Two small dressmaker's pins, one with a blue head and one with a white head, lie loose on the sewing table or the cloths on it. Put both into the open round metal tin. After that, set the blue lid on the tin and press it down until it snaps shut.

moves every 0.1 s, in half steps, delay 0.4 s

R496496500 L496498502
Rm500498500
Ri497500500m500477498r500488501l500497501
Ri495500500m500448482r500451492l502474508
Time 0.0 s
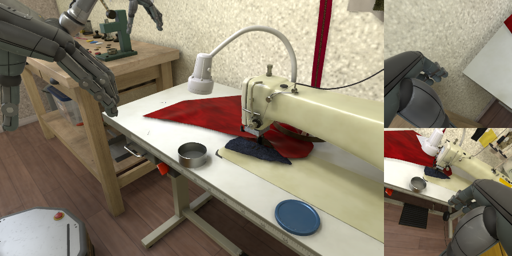C531 R452544334500600500591500541114t518487647i525624648m505625649r485625645l467623622e392476245 L449544533500600500409500459114t518513647i525376648m505376649r485375645l467377622e359543517

Ri494500499m502437454r502431465l507437495
Rm503456450r503443437l509430461
Ri498502499m502483466r503475446l506457446
Rm501496487l501489459
Rm500499493l500500485
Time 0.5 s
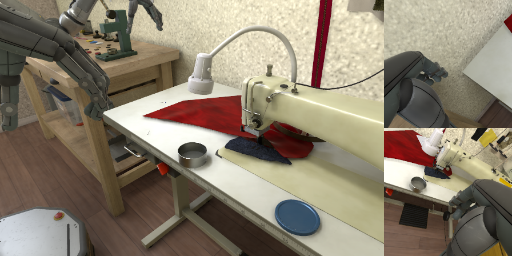C531 R452544334500600500591500541090t518487647i520622649m505569627r485572633l469589630e392475245 L449544533500600500409500459114t518513647i525376648m505376649r485375645l467377622e359543517

Ri499500500m500500495l500501493
R500500504t500503501i500496500
R499506512t500507501i500493500
R502514523499498498500t500510501i500491500
R503522536t500511500i500491500
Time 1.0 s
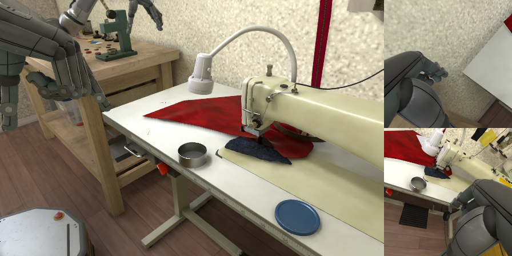C531 R452544334500600500591500541081t518487647i518620649m507552590r488547579l474545573e392475245 L449544533500600500409500459114t518513647i525376648m505376649r485375645l467377622e359543517

R504528549499496498500t500510500i500490500
R504534557502496499500t500510500i500490498
R505536561502494499500t500510500i500490492 L498500501
R505538566t500509495i500490486
R507540569499494498500t500510488i501491484
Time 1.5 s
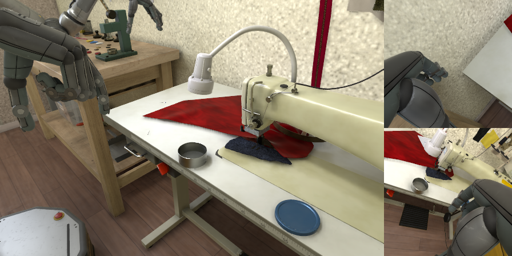C531 R453547339500600500591500542060t518501648i518606649m507552589r488547579l474546571e392499250 L449544533500600500409500459114t518513647i525376648m505376649r485375645l467377622e359543517

R507544574t500509484i501491489
R508546577499494498500t500507487i501491495
R507548580499494498500t501507491i501490499
R509550584501494497500t501508496i501490500
R509554584501494497500t502510498i501495500
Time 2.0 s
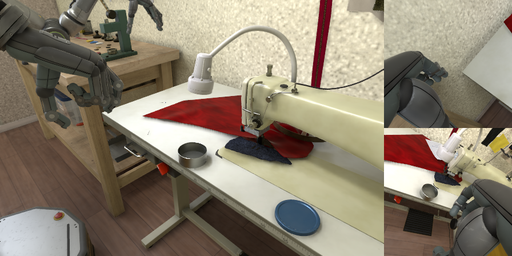C531 R454556353501600501589499545034t519518637i519588631m507552589r488547579l474546571e392536271 L449544533500600500409500459114t518513647i525376648m505376649r485375645l467377622e359543517

R510554585501494497500i501494500
R510554585499494498500t501506500
R510554585501494497500t500507500
R510556585501494497500t499499499i500497498m500500499r500501499
R509556584501494497500t500506496i501491495m500500497r500501497l501501498
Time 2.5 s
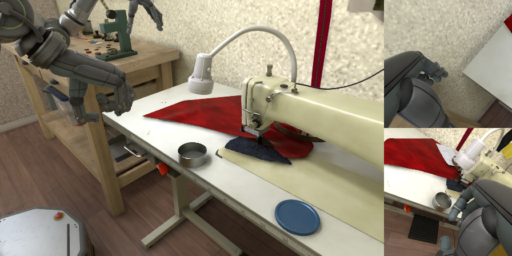C531 R457568370502600501587498549015t521531628i521576630m507552589r488547579l474546571e387561302 L449544533500600500409500459114t518513647i525376648m505376649r485375645l467377622e359543517

R509556584501494497500t500499500i499500500m500500501r500501500l501500500
R511556583501494497500t500502501i499503502m500500501r500500501
R511558583501494497500t500499501i499502501l500500501
R511558583501494497500t501506498i501494497m500500497r500500498l500501498
R510558581501494497500t500502500i500501500m500500501r500500501l500500501
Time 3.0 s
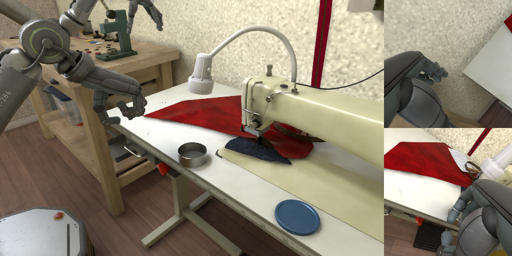C531 R459580388502600502585497553004t521538626i522569627m507552587r488548577l475547570e379572331 L449544533500600500409500459114t518513647i525376648m505376649r485375645l467377622e359543517

R510556581501494497500m500500501r500500501l500500501
R509556579501494497500r500500501
R509552575t500499501
R509546564501496497500
R507538554501496497500
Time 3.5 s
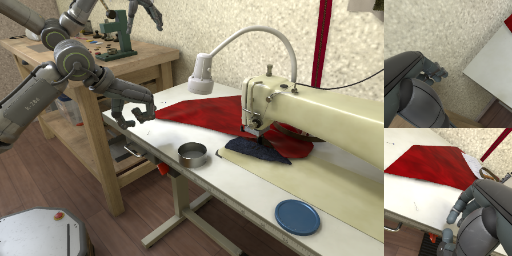C531 R461593406503600502582496557004t521540627i522572629m508552588r488548579l474546571e372574352 L449544534500600500409500459114t518513647i525376648m505376649r485375645l467377622e359543517

R505530541
R503522531
R503516521502498499500
hold
hold
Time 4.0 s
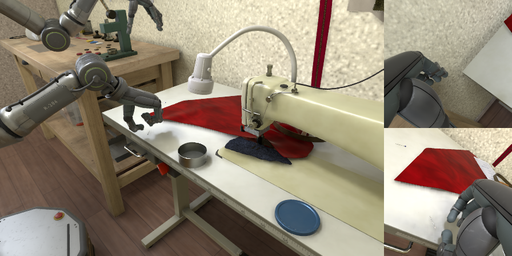C531 R463602420504600502580496560006t521539628i521573629m507552588r488548579l474547571e370573364 L449544534500600500409500459114t518513647i525376648m505376649r485375645l467377622e359543517

hold
hold
hold
hold
hold
R497496499
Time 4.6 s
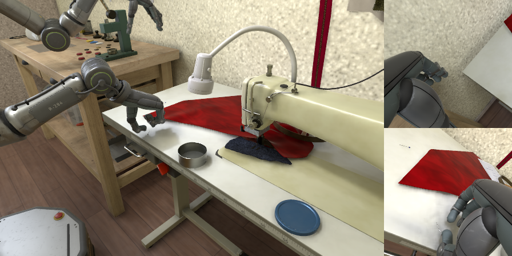C531 R464605422504600503580495560006t521539628i521573629m508552588r488548579l474547571e370573365 L448544534500600500409500459114t518513647i525376648m505376649r485375645l467377622e359543517

hold
hold
R499498498
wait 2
Rt500498500i500502500
R498502501500502500500
R499508503t500498500i499502500
R500512504502504499500
R499512503502504499500
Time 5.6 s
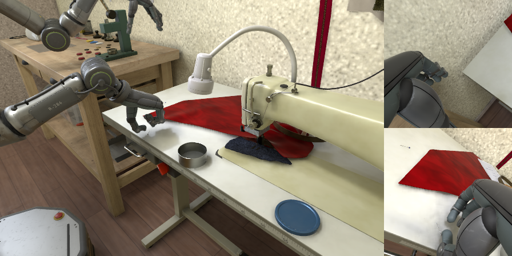C531 R464604422504600503580495560006t521538628i521573629m507552588r488548579l474547571e370573365 L449544534500600500409500459114t518513647i525376648m505376649r485375645l467377622e359543517

R499512503500506500500
R500510504
R499510503
R501510502
R499512498
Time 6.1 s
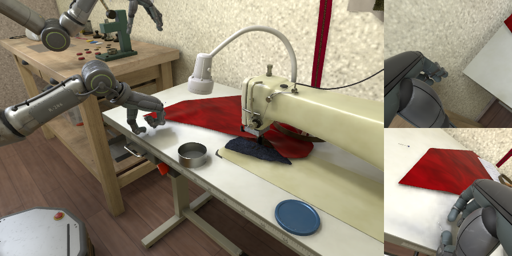C531 R464607423504600503581495558009t521537628i521575629m508552588r488548579l474547571e368573366 L449544534500600500409500459114t518513647i525376648m505376649r485375645l467377622e359543517

R499512498
R499512498
R499498498
hold
hold
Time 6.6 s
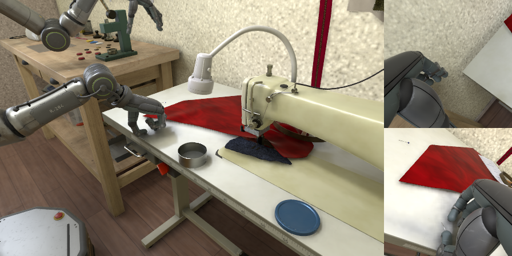C531 R464609424504600503582495557009t521537628i521575629m508552588r488548579l474547571e368573367 L448544534500600500409500459114t518513647i525376648m505376649r485375645l467377622e359543517

Rt500499501
hold
Rt500499501
Rt500501500i500499500
Rt500504500i501495500
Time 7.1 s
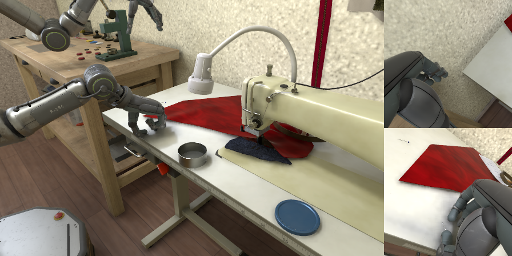C531 R464609424504600503582495557009t521537628i521575629m508552588r488548579l474547571e368573367 L449544534500600500409500459114t518513647i525376648m505376649r485375645l467377622e359543517

hold
Rt500503500i501495500
Rt500502500i500495500
Rt500502500i500495500
Rt500503500i500495500
Rt500504500i501495500
Rt500504500i501495500
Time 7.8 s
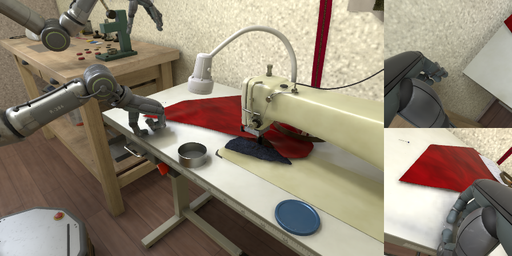C531 R464609424504600503582495557002t521540628i522570630m508552588r488548579l474547571e368573367 L448544534500600500409500459114t518513647i525376648m505376649r485375645l467377622e359543517

Rt500504500
R497502499t500504500
R497504499t500504500
R497506499t500500499
Rt500502498i500496498m500500498r500500498l501500498
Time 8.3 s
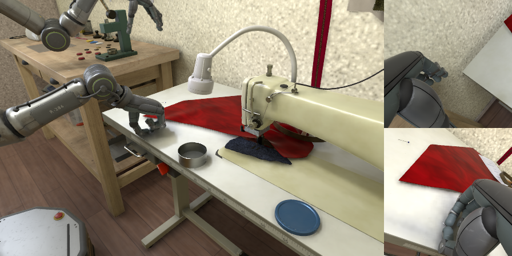C531 R464609424504600503582495557000t521545628i523562630m508552588r488548579l474547571e368573367 L448544534500600500409500459114t518513647i525376648m505376649r485375645l467377622e359543517

R499506498t500503498m500500496r500500496l501500497
hold
Rm500500496r500500496l501500497
Rt501503499m500500496r500500497l501501497
Rm500500496r500500497
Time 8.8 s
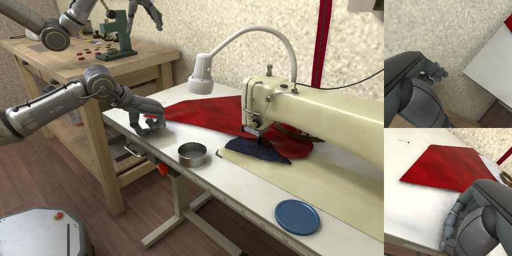C531 R464609424504600503582495557000t520547627i523561629m508552587r488548578l475547570e368573367 L448544534500600500409500459114t518513647i525376648m505376649r485375645l467377622e359543517

Rm500500496r500501497l500500497
hold
Rm500501497r500501497l500501498
hold
R499496498
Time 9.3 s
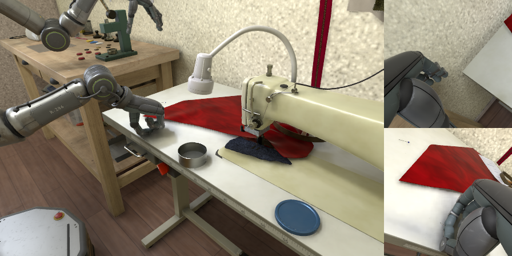C531 R464609424504600503582495557000t520547627i523560629m508552580r488548572l475548565e368573367 L448544534500600500409500459114t518513647i525376648m505376649r485375645l467377622e359543517

R499492498r499502499l500501499
R499486498
R497478499i501497499
R497472497
R497472499
R499478498t500504498i500497498
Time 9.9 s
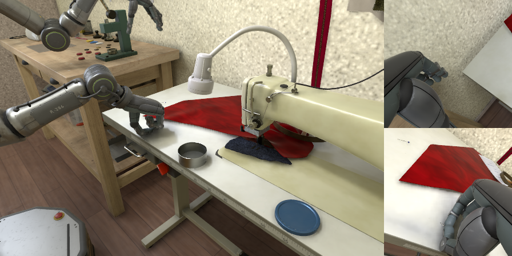C531 R464609424504600503582495557000t521547627i523560629m508553577r488550569l474549562e368573367 L449544534500600500409500459114t518513647i525376648m505376649r485375645l467377622e359543517

R499486498
hold
hold
hold
hold
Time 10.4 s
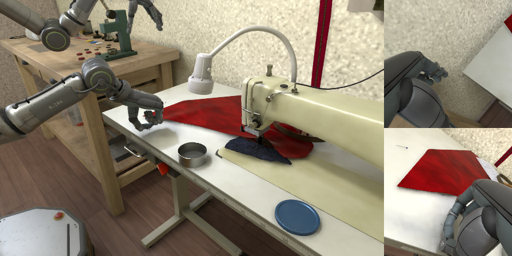C531 R464604424504600503582495557000t521547628i523560629m508553577r488551568l474549562e369573368 L448544534500600500409500459114t518513647i525376648m505376649r485375645l467377622e359543517

R503492488
R510482474498498501500
R518472448497494503500
R528466424496492506500
R539472401494490507500
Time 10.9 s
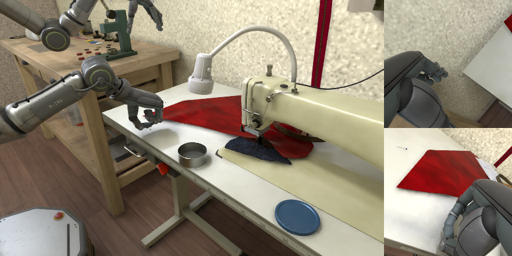C531 R464603423504600503582495557000t521548628i523560629m508553577r488551568l474549562e369573367 L448544534500600500409500459114t518513647i525376648m505376649r485375645l467377622e359543517

R552478391495490509500
R568488391495490509500
R579494397493490510500
R588498408494490507500
R591500420494490507500
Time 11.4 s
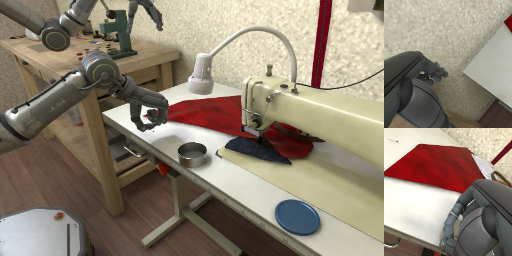C531 R470598408501600500579500562000t521548628i523560629m508553577r488551568l474549562e382572351 L448544534500600500409500459114t518513647i525376648m505376649r485375645l467377622e359543517

R585502436494492507500
R574502450496492506500
R554502465497494503500
R538500477498496501500
R518498487
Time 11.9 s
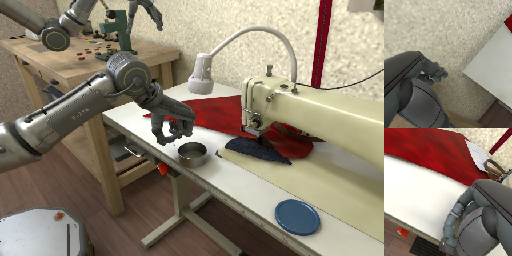C531 R488598389495600495574507567000t521548628i523560629m508553577r488551568l474549562e403563331 L449544533500600500409500459114t518513647i525376648m505376649r485375645l467377622e359543517

hold
R501498497
hold
hold
hold
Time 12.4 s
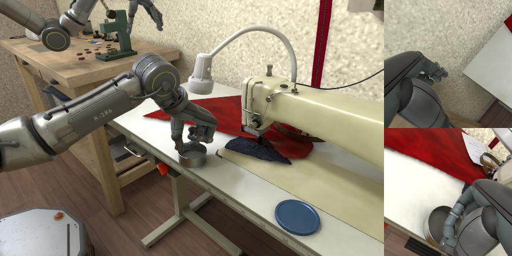C531 R497599384493600494572510569000t521548628i523560629m508553577r488551568l474549562e411558328 L449544533500600500409500459114t518513647i525376648m505376649r485375645l467377622e359544517

hold
R496498502
hold
R497498503
R496498502
Rt499504498
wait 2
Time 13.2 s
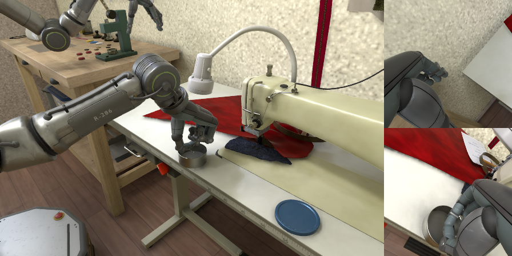C531 R497599384493600493572510569000t521548628i523560629m508553577r488551568l474549562e411558329 L449544533500600500409500459114t518513647i525376648m505376649r485375645l467377622e359544517

R498502501498500501500
R499506503
R499508503
R499508503t499503499
Rt500501500i500499500
Rt500499500i500501500
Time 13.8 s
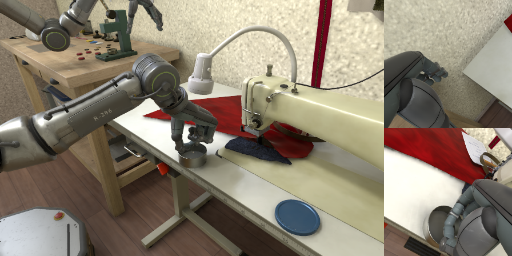C531 R497600385493599493572510569000t521548628i523560629m508553577r488551568l474549562e411558329 L449544533500600500409500459114t518513647i525376648m505376649r485375645l467377622e359543517

hold
Rt500498500i500501500
Rt500497500i499504500m500500502r500499502l500499502
Rt500494500i499508500m500499506r500497504l500500503
Rt500493500i499509500m500500505r500499503l500500504
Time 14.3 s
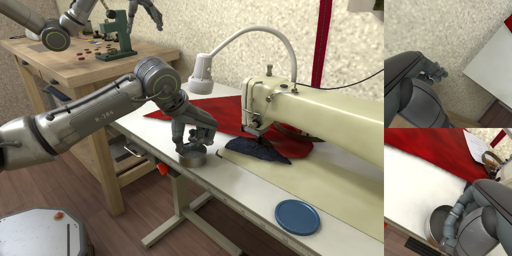C531 R497601385492599493572511569000t521547628i523561629m508553577r488551568l474549562e411558330 L449544533500600500409500459114t518513647i525376648m505376649r485375645l467377622e359544517

Rt500496500m500501505r500500502l500500504
Rt500499500m499501504r500500502l501497504
Rt500501500r500500502l501498504
Rm500500502r500500502l501499503
Rm500500502r500500502
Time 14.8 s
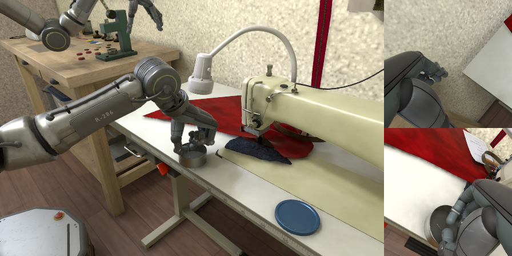C531 R497601385492599493572511569004t520540628i522571630m508553583r488549573l474549567e411559330 L449544533500600500409500459114t518513647i525376648m505376649r485375645l467377622e359544517

Rr500500502
Rm500499502r500500502
Rr500500502
hold
R490496502500498500500t500498500i499502500r500499502
R477494508500494500500
R454490520502490499500i500501500
R430486535502484499500
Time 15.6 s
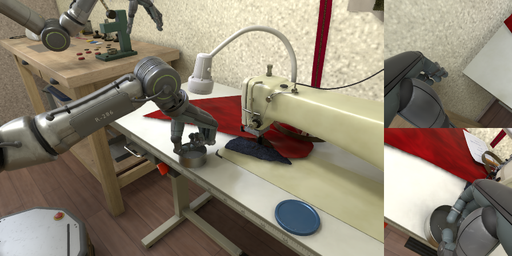C531 R497601385492599493572511569003t520541628i522571630m507552588r488548578l475547571e411559330 L449544533500600500409500459114t518513647i525376648m505376649r485375645l467377622e359544517

R409484551504478498500
R398480567504474498500
R396482581506472499500
R404484593506472499500
R417488605506472499500
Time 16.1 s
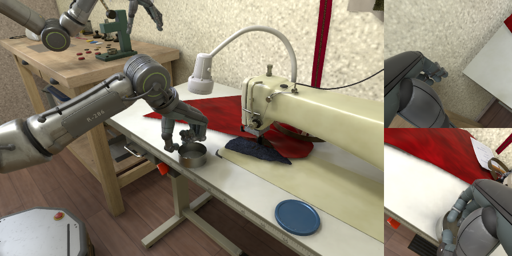C531 R487599390494600493566509575006t520539628i521573630m508552588r488547579l475547571e404562331 L449544533500600500409500459114t518513647i525376648m505376649r485375645l467377622e359544517

R433492615504472500500
R450496623504470500500
R466498631504470500500
R482500633505470498500
R496502633505472498500
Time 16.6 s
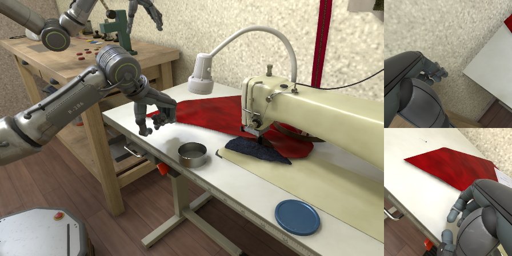C531 R468597409497600496549505587006t520539628i521573630m508552588r488547579l475547571e392569346 L449544533500600500409500459114t518513647i525376648m505376649r485375645l467377622e359543517

R506504631505472498500
R513506632507472497500
R515508631507472497500
R517512631507472497500
R518514628507472497500
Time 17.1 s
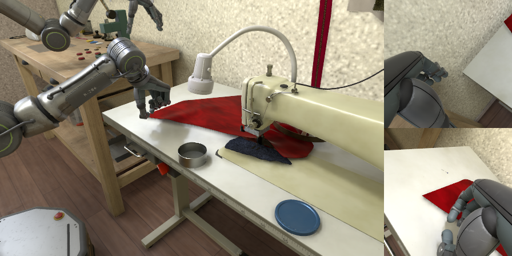C531 R464597437498600498530502595006t520539628i521573630m508552588r488547579l475547571e393566369 L449544534500600500409500459114t518513647i525376648m505376649r485375645l467377622e359543517

R519518625507472497500
R514518614507476497500
R511518598505480498500
R507516576505484498500
R505512555505488498500
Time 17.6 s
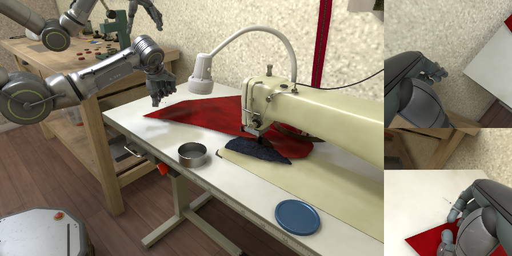C531 R468601466499600502509498600006t520539628i521573630m508552588r488547579l475547571e404554387 L448544534500600500409500459114t518513647i525376648m505376649r485375645l467377622e359544517

R503506531504492498500
R501502513
hold
hold
hold
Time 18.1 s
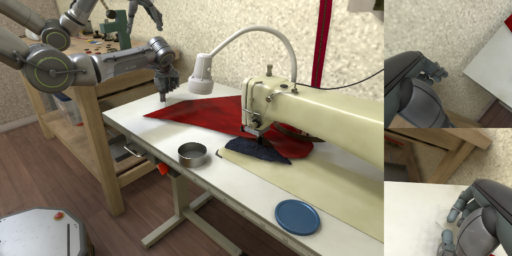C531 R469604482499600504496496600006t520539628i521573630m508552588r488547579l475547571e412543398 L448544534500600500409500459114t518513647i525376648m505376649r485375645l467377622e359544517

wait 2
R498498495
hold
R499496494
hold
R498496496
hold
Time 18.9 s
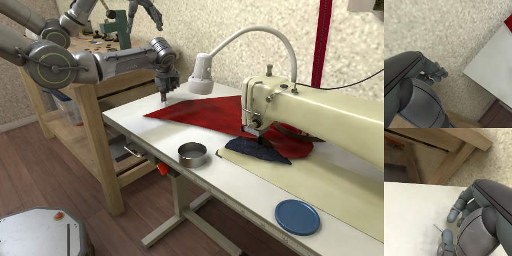C531 R469605483500600505496495600006t520539628i521573630m508552588r488547579l475547571e413542398 L448544534500600500409500459114t518513647i525376648m505376649r485375645l467377622e359544517

hold
R497500497
R497504499
R496508500
R494508501502500499500
R494508501
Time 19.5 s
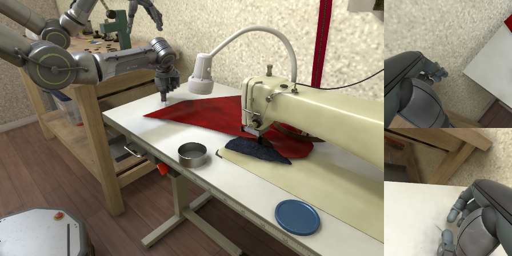C531 R470604483500600505496495600006t520539628i521573630m508552588r488547579l475547571e413543398 L448544534500600500409500459114t518513647i525376648m505376649r485375645l467377622e359544517

R494508501
R496510500
R497510499
R497510499
R499510498
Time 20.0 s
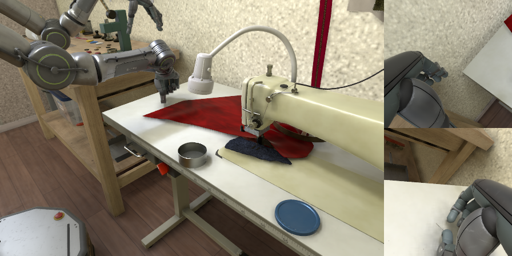C531 R469607483500600505496495600006t520539628i521573630m508552588r488547579l475547571e412543398 L448544534500600500409500459114t518513647i525376648m505376649r485375645l467377622e359544517

R498510496
R498510496
R498512496
R498496496
hold
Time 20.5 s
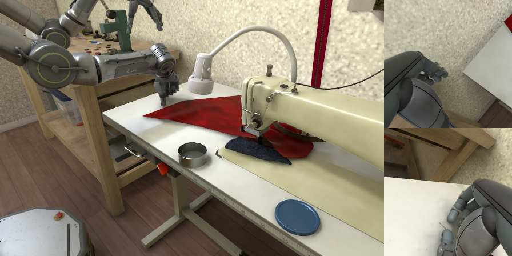C531 R469609484500600505496495600005t521539627i521573630m508552588r488547579l475547571e413542399 L448544534500600500409500459114t518513647i525376648m505376649r485375645l467377622e359544517

Rt500499502
hold
hold
hold
Rt500503500i500497500
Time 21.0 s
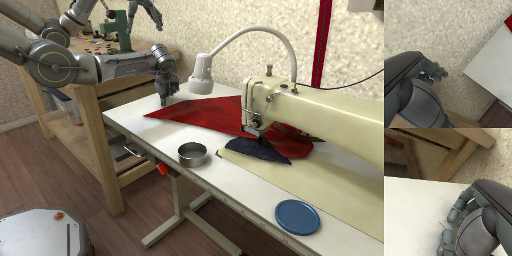C531 R469609484500600505496495600005t521539627i521573630m508552588r488547579l475547571e413542399 L449544534500600500409500459114t518513647i525376648m505376649r485375645l467377622e359544517

Rt500505500i500495500
Ri500495500
R497498497t500503500i501495500
Rt500503500i501495500
R497500497t500503500i501495500
R498502496t500503500i500495500
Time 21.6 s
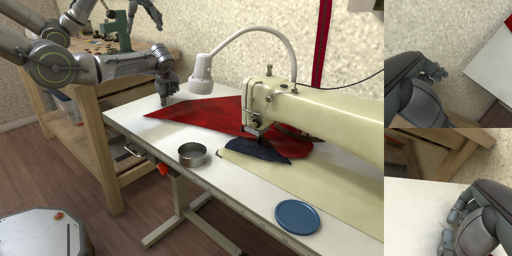C531 R469609483500600505496495600000t521543628i522569630m508552588r488547579l475547571e413542399 L448544534500600500409500459114t518513647i525376648m505376649r485375645l467377622e359544517

R498504496t500504500i500497500
R498504496t500504500
Rt500500499r500500499
Rt501502498i501496498m500500498r500501497l500500498
Rt501503498m500500496r500500496l501500497
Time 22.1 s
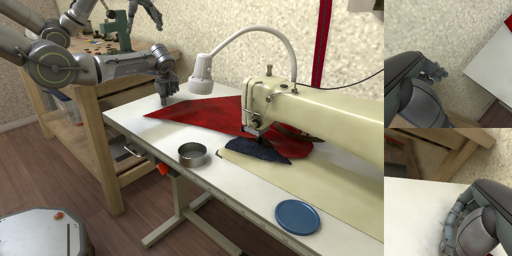C531 R469609484500600505496495600000t521547628i523562630m508552588r488547579l475547571e413542399 L448544534500600500409500459114t518513647i525376648m505376649r485375645l467377622e359544517

Rr500500496
Rm500500496r500500497l501501497
Rm500500496r500500497l500501497
Rm500500496r500500497l500500497
Rm500500496r500501497l500501497
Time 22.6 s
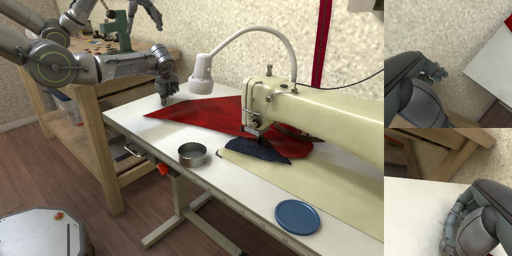C531 R469610484500600505496495600000t521548627i523561629m508552585r488548576l475547568e413542399 L448544534500600500409500459114t518513647i525376648m505376649r485375645l467377622e359544517

Rr500501497
R498496496m500501498l500501498
R498494496m500501498r500501498
R498488496r499502499
R497480497
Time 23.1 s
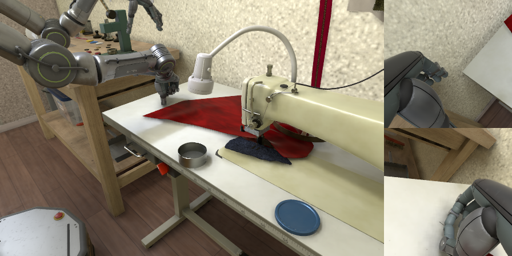C531 R469609484500600505496495600000t521548627i523561629m508552579r488548571l475548564e413542399 L448544534500600500409500459114t518513647i525376648m505376649r485375645l467377622e359544517

R497472497
R497470497
R498472496
R498480496
hold
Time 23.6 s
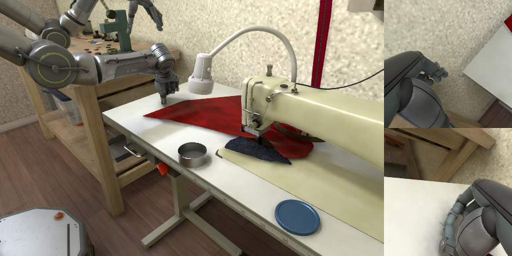C531 R469608484500600505496495600000t521548627i523561629m508553576r488550569l474549562e412543398 L449544534500600500409500459114t518513647i525376648m505376649r485375645l467377622e359544517

hold
hold
R499494483500504500500
R498492466500508500500
R498486435498514501500
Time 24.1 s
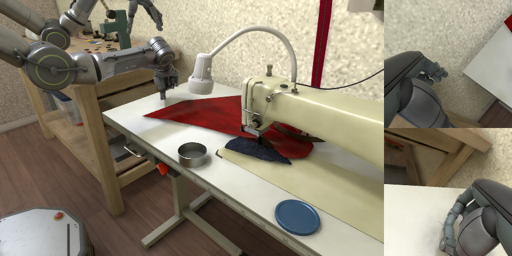C531 R469604483500600505496495600000t521548627i523561629m508553576r488550569l474549562e412543398 L448544534500600500409500459114t518513647i525376648m505376649r485375645l467377622e359544517

R497482409496518502500
R496480388495522502500
R495482375495526502500
R494484369495528502500
R493486367495528502500
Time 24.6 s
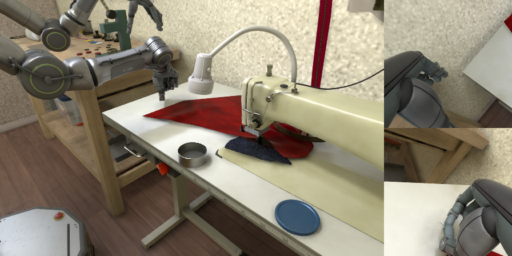C531 R469602475500600504503496600000t521548627i523561629m508553576r488550569l474549562e407550392 L448544534500600500409500459114t518513647i525376648m505376649r485375645l467377622e359544517

R493490367495526504500
R493492365494526505500
R495494366494526505500
R499496365493528503500
R504498367493528503500
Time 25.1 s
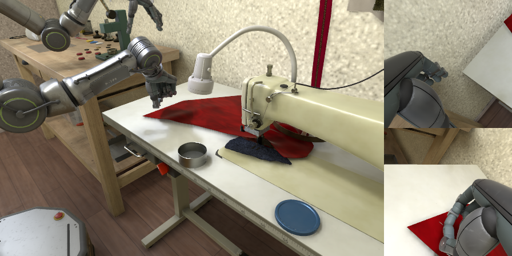C531 R468599448500600502522499598000t521548627i523561629m508553576r488550569l474549562e398562376 L448544534500600500409500459114t518513647i525376648m505376649r485375645l467377622e359543517

R510498366495528502500
R520498368495528502500
R533498372495528502500
R547500379493526503500
R561500385493526503500
